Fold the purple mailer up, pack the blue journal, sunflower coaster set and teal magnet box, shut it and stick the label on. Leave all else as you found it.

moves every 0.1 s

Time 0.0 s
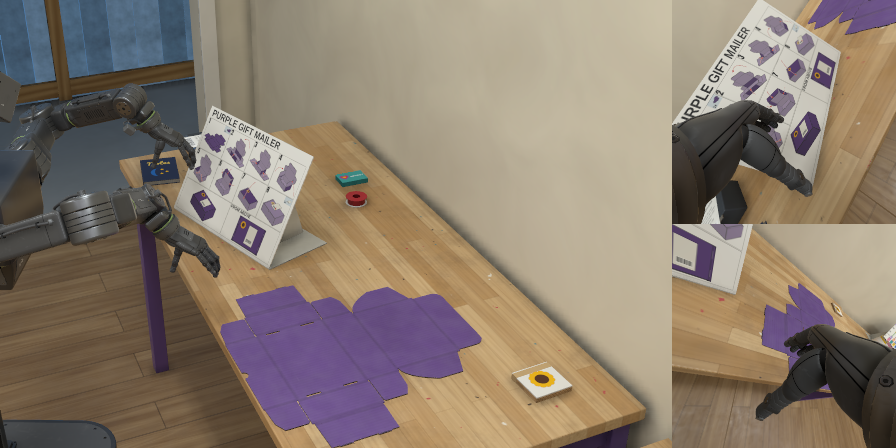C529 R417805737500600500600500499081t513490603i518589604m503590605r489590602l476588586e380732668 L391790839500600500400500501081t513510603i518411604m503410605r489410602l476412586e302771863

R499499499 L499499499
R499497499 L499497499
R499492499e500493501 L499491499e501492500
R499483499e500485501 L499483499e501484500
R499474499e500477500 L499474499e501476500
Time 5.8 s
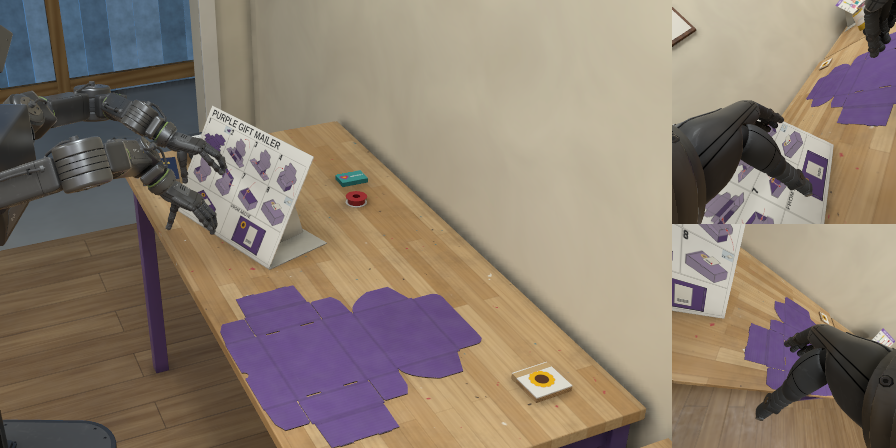C529 R417777737500600500600500499081t513490603i518589604m503590605r489590602l476588586e380704668 L418771789534594494408534517081t513510603i518411604m503410605r489410602l476412586e339753857

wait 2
R498500500
R496501502502498501500e502507495
R492502505505494503500e504518486
R488502507510491504500e505532475
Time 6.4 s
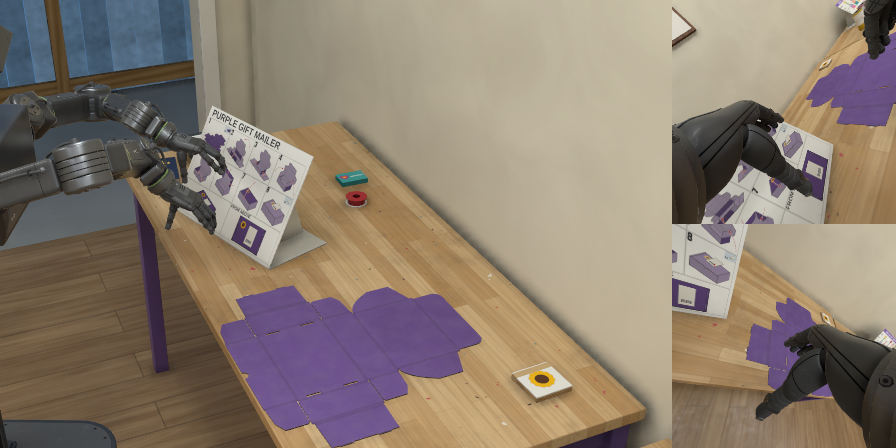C529 R417777738499600500600501500081t513490603i518589604m503590605r489590602l476588586e380705667 L418771789534594494408534517081t513510603i518411604m503410605r489410602l476412586e339753857

R485501507514488505500e504546464
R486498502518486504500e500560455
R490493493520486501500e492570445
R497490477520488497500e481579438 Le501500499
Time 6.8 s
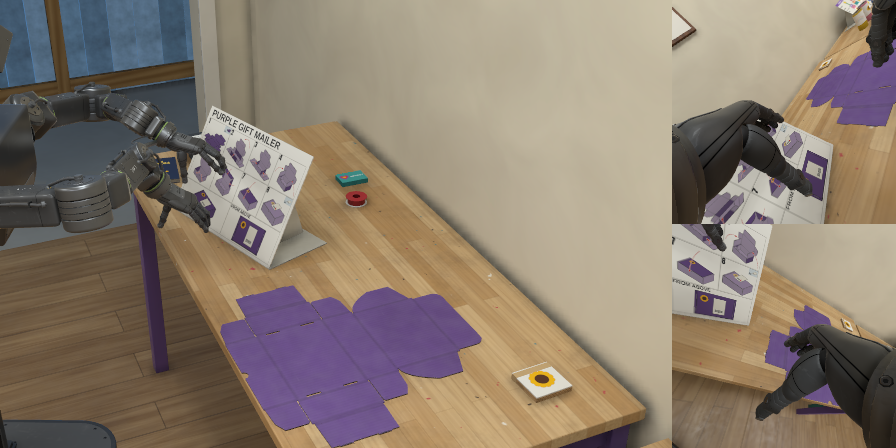C529 R412777740492598516599505515081t513490603i518589604m503590605r489590602l476588586e381721654 L418771789534594494408534517081t513510603i518411604m503410605r489410602l476412586e339753857

R505489458518493491500e467582435
R511490437514498487500e452579433
R513493418508502483500e439570436
R512496405500506480500e430556440
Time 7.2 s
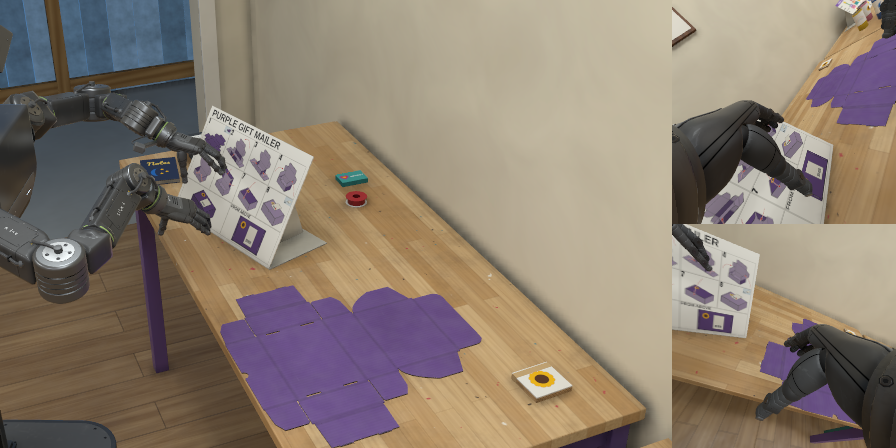C529 R415773726501594533597492521081t513490603i518589604m503590605r489590602l476588586e370745634 L418771789534594494408534517081t513510603i518411604m503410605r489410602l476412586e339753857

R507498398492508480500e426540446
R502499400486509480500e428525455
R496498408482508483500e435512464
R493496422480507486500e445503471
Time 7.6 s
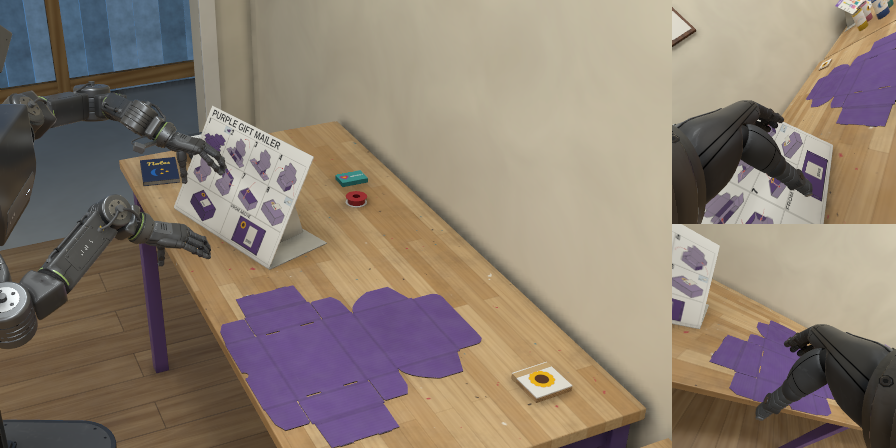C529 R418773696523594524595473515081t513490603i518589604m503590605r489590602l476588586e349755618 L418771788534594494408534517081t513510603i518411604m503410605r489410602l476412586e339753857

R492495440482505489500e458498480
R493495459486504493500e472497487
R495497477491502496500
hold
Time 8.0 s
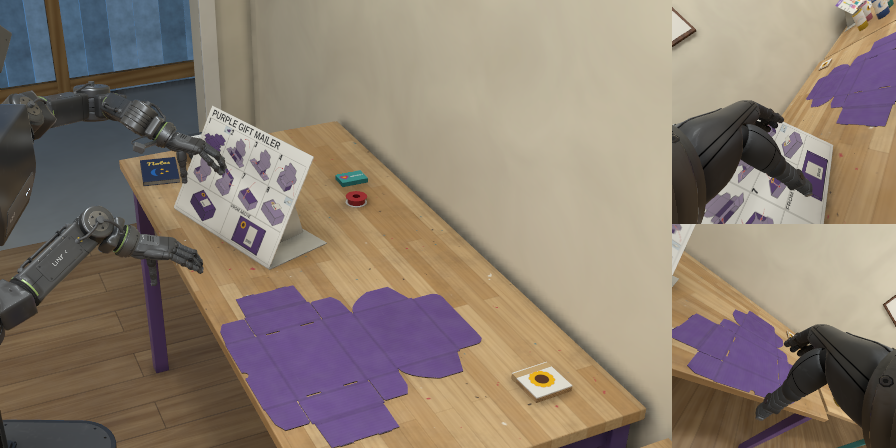C529 R417772681533594508593466515081t513490603i518589604m503590605r489590602l476588586e338754613 L418771788534594494408534517081t513510603i518411604m503410605r489410602l476412586e339753857

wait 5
R499499500
R498499500
hold
hold
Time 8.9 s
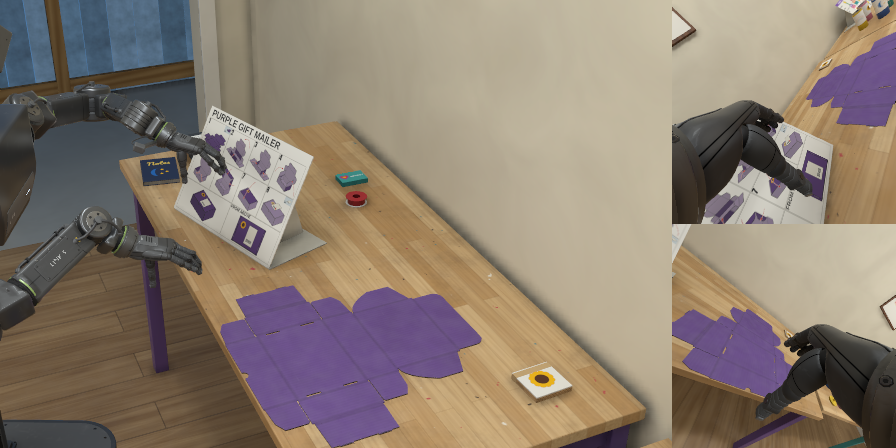C529 R417771679533594505593466515081t513490603i518589604m503590605r489590602l476588586e337754612 L418771789534594494408534517081t513510603i518411604m503410605r489410602l476412586e339753857

R499499500
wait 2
B500499501
B501494503
B503486507
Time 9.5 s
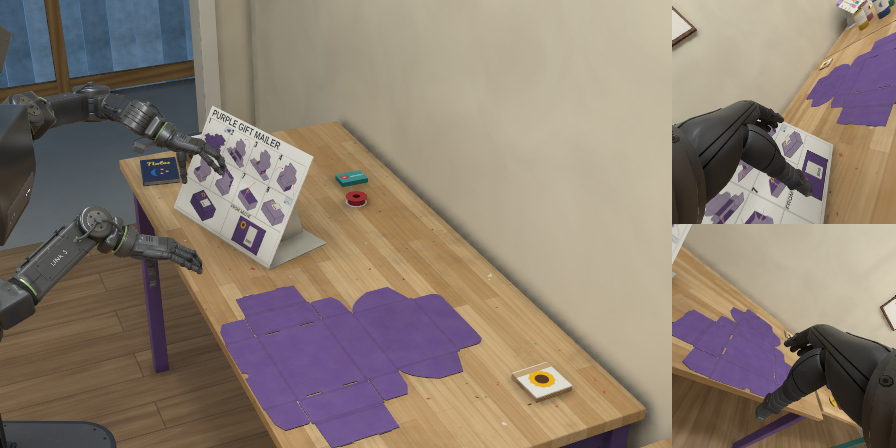C529 R417771679533594505593466516081t513490603i518589604m503590605r489590602l476588586e338754611 L418771788534594494408534517081t513510603i518411604m503410605r489410602l476412586e339753856

B505476512
B507468517
B509460521
B511453524
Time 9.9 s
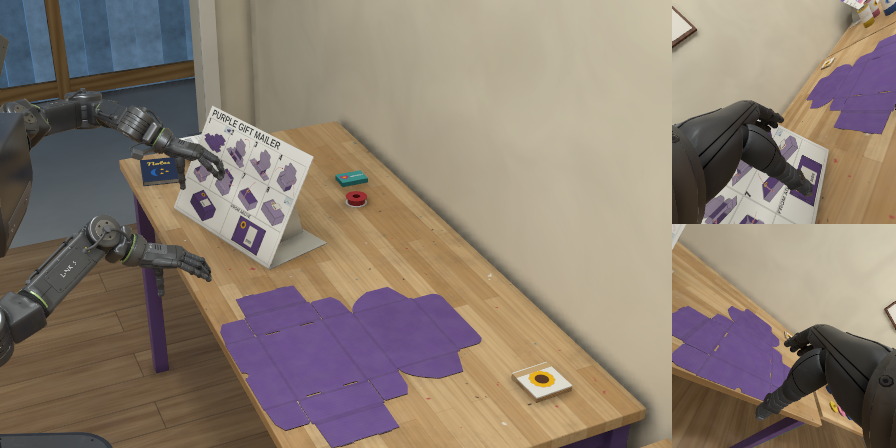C529 R423771670533594507592466521081t513490603i518589604m503590605r489590602l476588586e346754601 L418771780534594496407534512081t513510603i518411604m503410605r489410602l476412586e336753845

B513446528
B514441531
B515437533
B516433534
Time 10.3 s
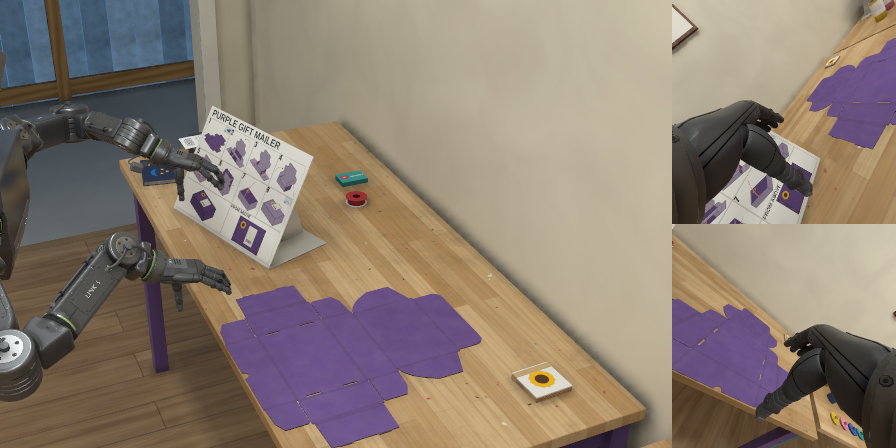C529 R435771657532594510589466529081t513490603i518589604m503590605r489590602l476588586e363754582 L420771766534594499406534503081t513510603i518411604m503410605r489410602l476412586e332753824

B517431536
B517430537
B517429537
B516430536
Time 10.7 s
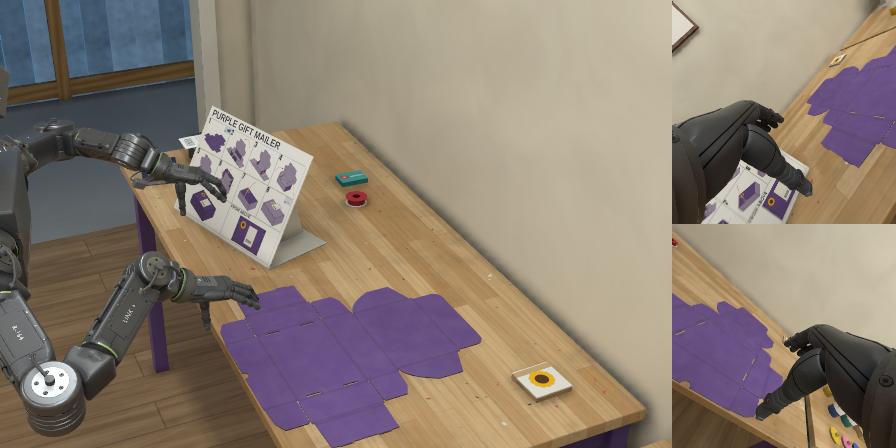C529 R448771645531594513586466537081t513490603i518589604m503590605r489590602l476588586e386754561 L422771752534594502406534495081t513510603i518411604m503410605r489410602l476412586e329753799

B516432535
B515436534
B514440532
B513445529
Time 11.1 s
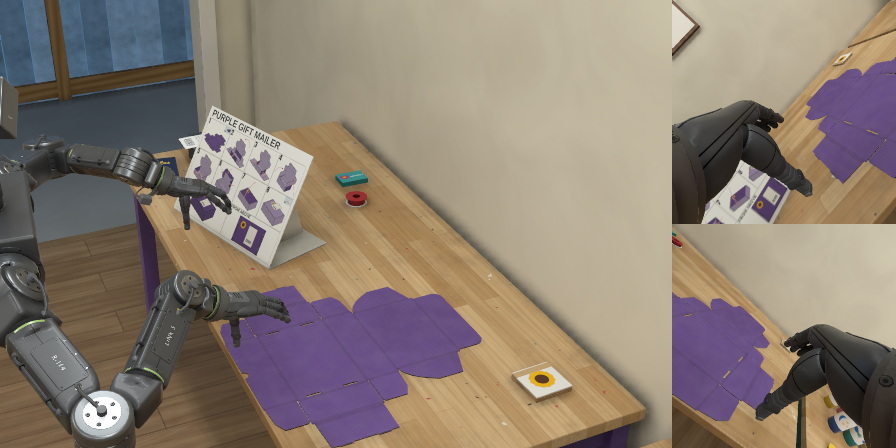C529 R464771632529594517582466547081t513490603i518589604m503590605r489590602l476588586e410754544 L427771735534594506407534484081t513510603i518411604m503410605r489410602l476412586e329753775

B512451525
B510458522
B507465518
B505474514
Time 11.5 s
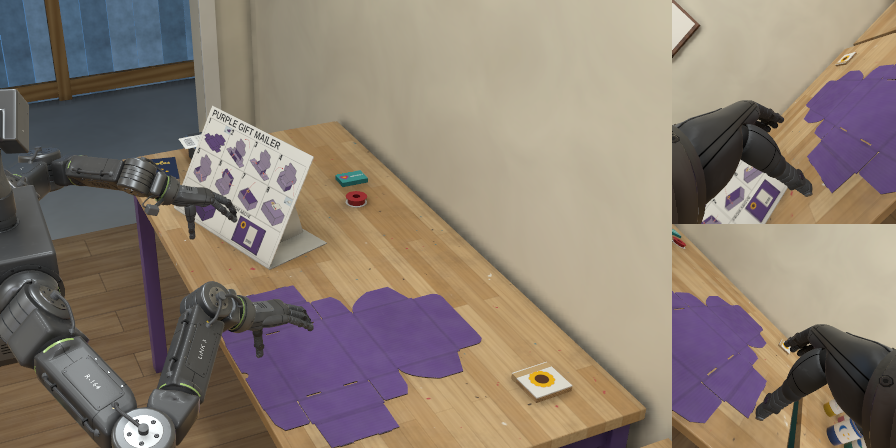C529 R474771626528594519579466551081t513490603i518589604m503590605r489590602l476588586e426754534 L431771726533594508408534479081t513510603i518411604m503410605r489410602l476412586e331753759

B504483509
B502491504
hold
hold
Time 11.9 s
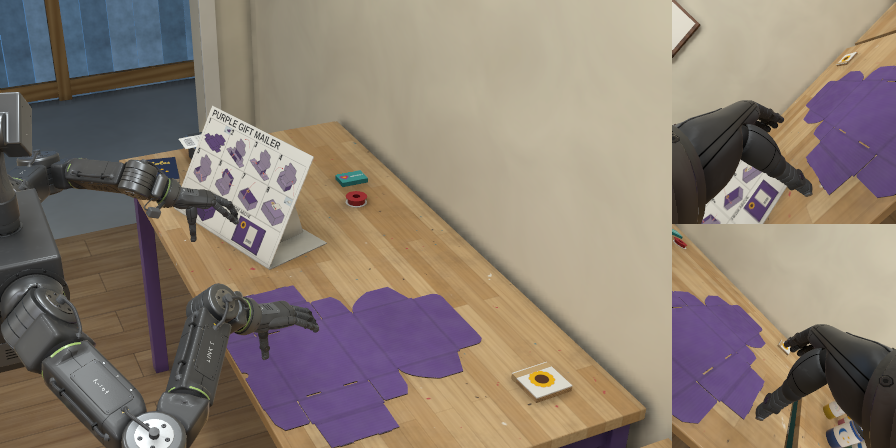C529 R476771625528594519578466552081t513490603i518589604m503590605r489590602l476588586e431754531 L432771725533594508409534478081t513510603i518411604m503410605r489410602l476412586e331753754

hold
hold
hold
hold
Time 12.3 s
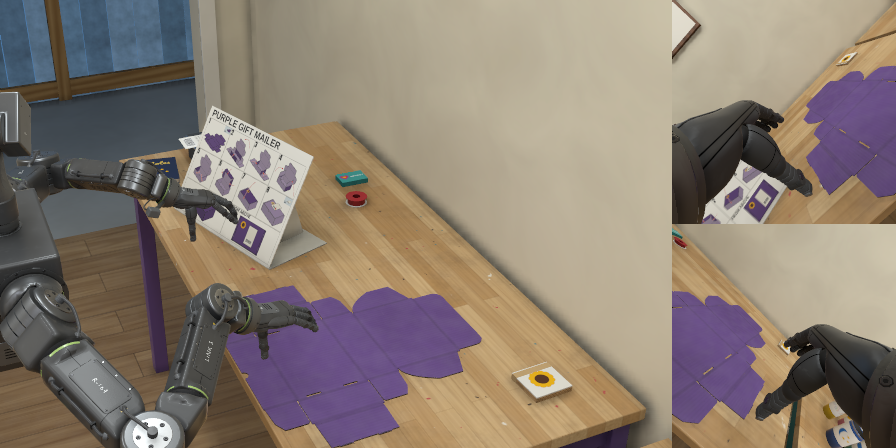C529 R476771625528594519578466552081t513490603i518589604m503590605r489590602l476588586e430754531 L432771725533594508409534478081t513510603i518411604m503410605r489410602l476412586e331753754

Lt500504499i500495498m500498499r500499500
Lt499511494i500487493m500491495r500495497l500498498
Lt500517490i500482489m500486492r500491495l500494496
Lt500516488i500484488m500485490r500484489l499487490
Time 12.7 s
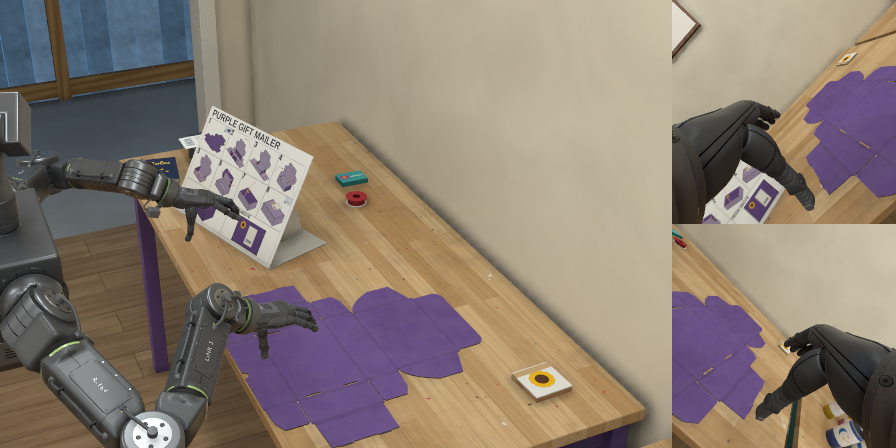C529 R476771625528594519578466552081t513490603i518589604m503590605r489590602l476588586e430754531 L431771725533594508409534478081t512523597i518399598m503400600r489403599l477409584e331753754

Lt500511490l498485487
Li500497496m500492493
Lt500502497i500497496r500494495
Ll499497496
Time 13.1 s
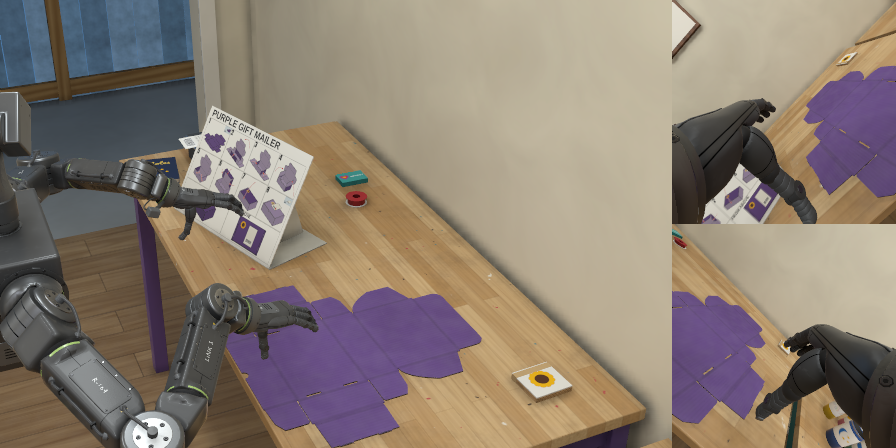C529 R476771625528594519578466552081t513490603i518589604m503590605r489590602l476588586e430754531 L431771725533594508409534478081t512531589i518391591m503390592r489391590l475397573e331753754

Li500498498l499497496
Rt500496499i500505498m500502499r500501500
Rt500489494i500513493m500509495r500506497l500502498
Rt499484490i500517489m500516490r500513492l500506496
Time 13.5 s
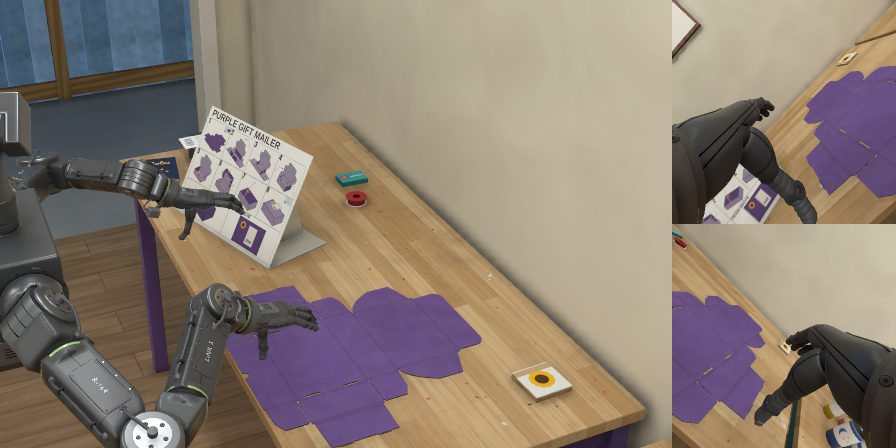C529 R476771625528594519578466552081t512483600i518596601m503595603r489593601l477588586e430754531 L431771725533594508409534478081t512531589i518390589m503390591r489389588l474395570e331753754

Rt499484488i500515489m500516489r500515490l499513490 Ll500499499
Rt499489491i500512491r500514489l498515487
Ri500508492m500507494r500509492
Rt501497497i500503496r500506495
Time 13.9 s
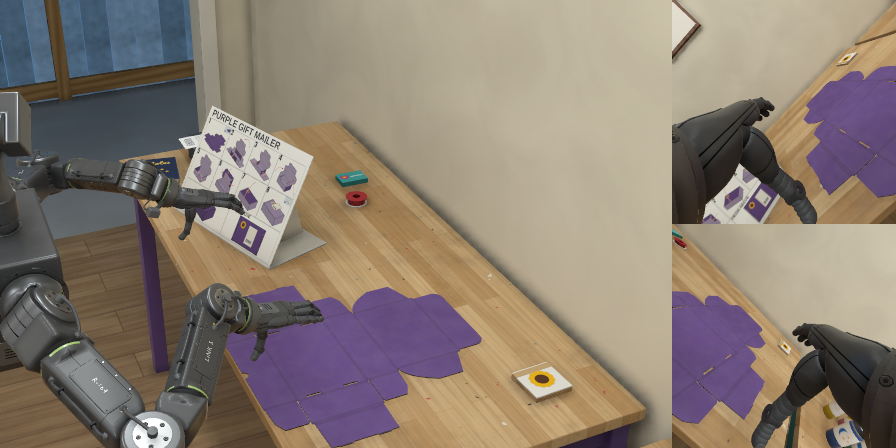C529 R476771625528594519578466552081t511470590i518610591m503609592r489609589l475602573e430754531 L431771725533594508409534478081t512531588i518390589m503390591r489389588l474395570e331753754

Rl499504496
R504504501499501501500t501503503i500495504m500496503r500497503l500499501 L504503501500499501500t500497504i500504503m500504503r500504503l501503504
R518516508496502505500t500504503i500496503m500498501 L518516506499497506500i500503502m500501501
R533530514494504510500t501500500i500499501m500500501l501498502 L533530511498495512500t500500501i500501500l501502503
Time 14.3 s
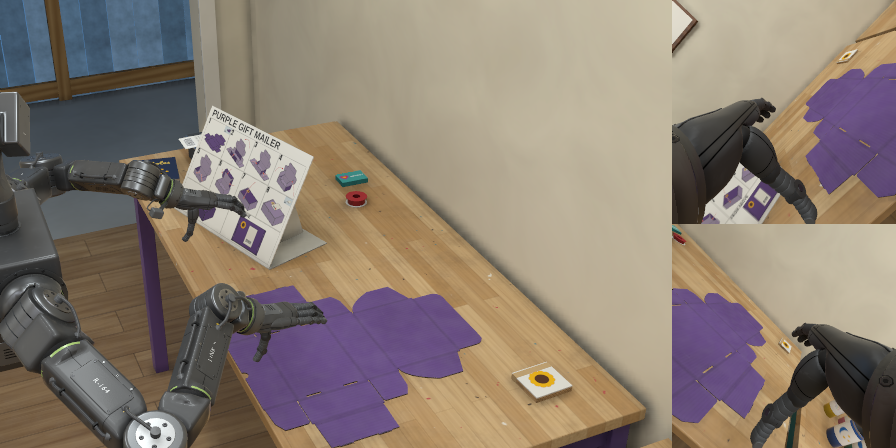C529 R478773626526595517580469552081t512472592i518607593m503608593r489608591l475602573e431755532 L434773726530595508408531476081t512529592i518392591m503392593r489393591l475397573e333754754

R543540519492506513500t500503502i500495503m500496503r500496503l501497503 L544540514497494515500t500497503i500504504m500504504r500504503l501504504
R547544521491506514500t500507505i500495504m500491507r500495504l501497503 L548544515497494517500t500493505i500508507m500509507r500504504l501505505
R545543520491506513500t500510507m500495504r500495504 L546544514497494516500t500490507i500507506m500506505r500503503l501502502
R541542519491506512500t500509507i500495504m500495504r500495504l501495505 L543542513498494515500t500492504i500503501m500502500r500504503l500501501
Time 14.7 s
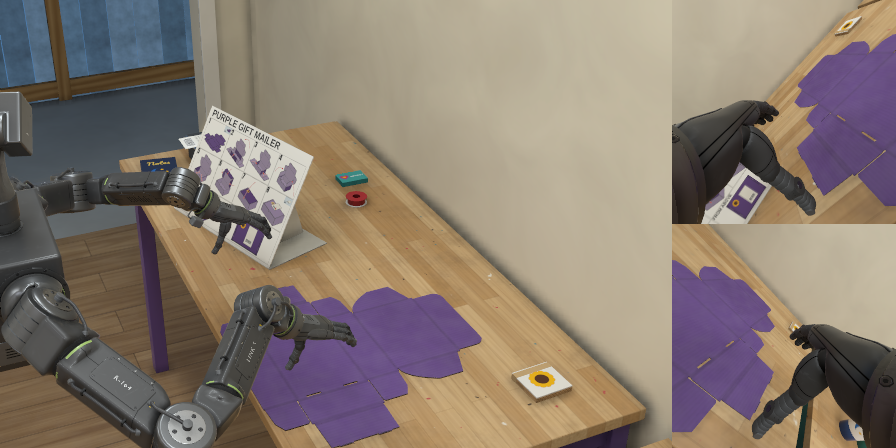C529 R492787632512599506586486549081t513478596i518602596m503602598r489602595l476599576e439762546 L448787731513599505406514469081t512522597i518399597m503398598r489396594l477403578e349762750

R538541518492506511500t500507505i500494504m500495504r500495504l501497503 L540541512498494514500t500502499i500504503m500503502l500503502
R536540517492505510500t500505503i500494504r500494504l500497503 L538540512498494512500t501500500i500505503m500505503r500506504l500505504
R534539515493505509500t500504502i500494503m500494503r500494504l500496504 L535539511498494511500t500494504m500508506r500505503l500505504
R532538514494504508500t500505502i500494503m500494503r500493503 L532539510499495510500t500491505i500507504m500505503r500505503l500504503
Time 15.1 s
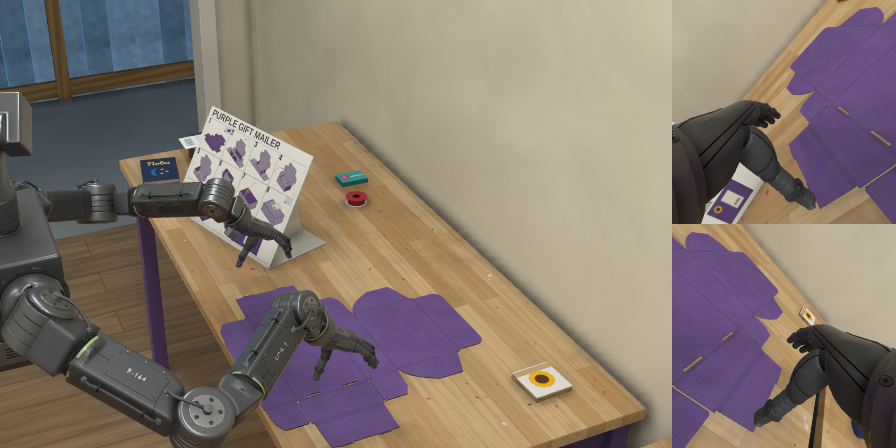C529 R503799637501600498589500545081t513485601i518595601m503596602r490596600l476595581e444766561 L459799735499600502407500463081t513518599i518404600m503404602r489402598l477409584e363766744

R528537512495504506500t500499499i500495503m500494503r500495502l500496503 L528537509499496509500t500492505m500505503r500505503
R525535511495503505500t500499499m500495502r500496502l500495504 L525536508499497507500t500494503i500505503m500505503r500505503l499502501
R521534509496503504500t500500501i500497502m500497501 L521534507499497506500i500504502m500504502r500505503
R518533507497502503500 L518533506500498504500t500489502i500510504m500507502
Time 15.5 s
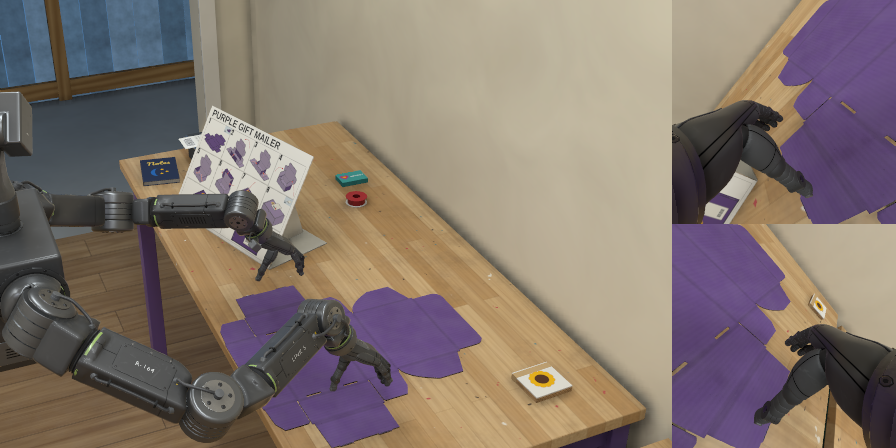C529 R510811641494600492590509542081t513485601i517591604m503590605r490591602l476588585e446768572 L467811738490600500409491460081t512511603i518409603m503409605r490408601l476412585e373768738

R514532506t500504503 L514532505t500499500i500502501m500501500r500502501
R511531504499501501500t500508502i500495502m500498501 L511531504500499501500t500496501i500501500m500501500
R508530503t500502501i500499500m500500501 L508530503t500505499i500497499m500498500
R506528502 L506528503
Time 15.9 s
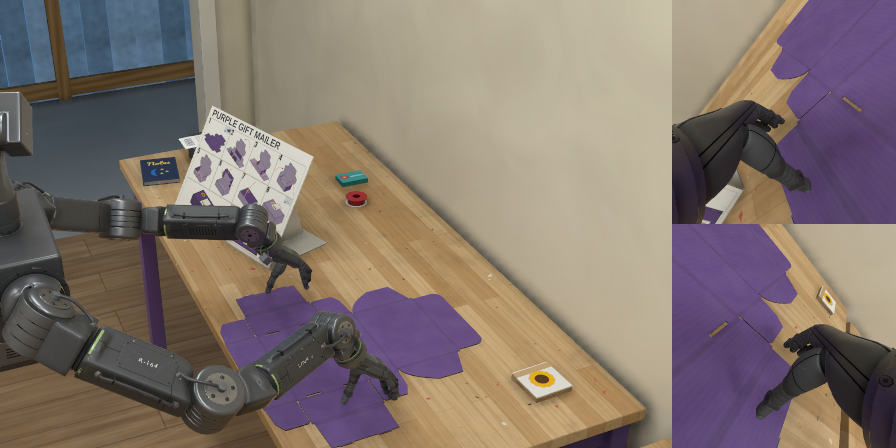C529 R514820642492599491591511541081t513491603i517586605m503590605r490591602l476588586e446770579 L470820740488599500409489459081t512508604i518413605m503410605r490409602l476412585e378770733

R504527502m500501500 L504526502e509504489
R503523501 L502523501e507503492
R501516501i500504499 L501515500
hold
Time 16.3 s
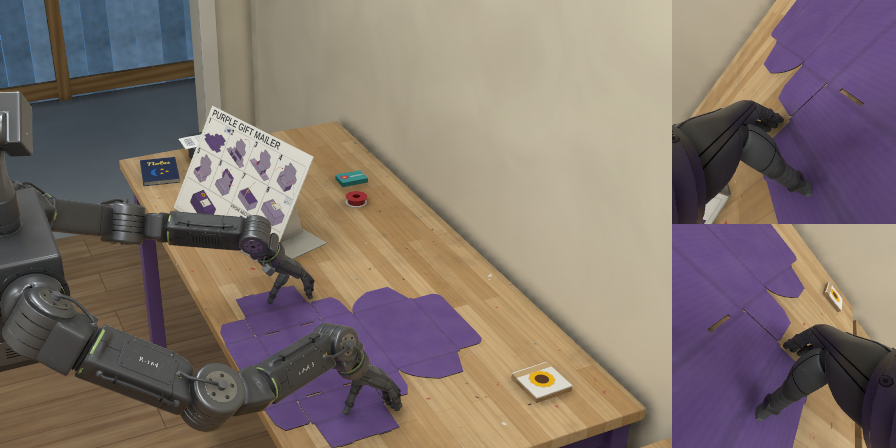C529 R515827643492599491591511541081t513489603i517586605m503590605r490591602l476588586e445772583 L471827740488599500409489459081t513511603i518411604m503410605r490409602l476412585e380771731

hold
hold
hold
R490503496e500500491 L491502496500500501500
R480502493 L482502491m500500501
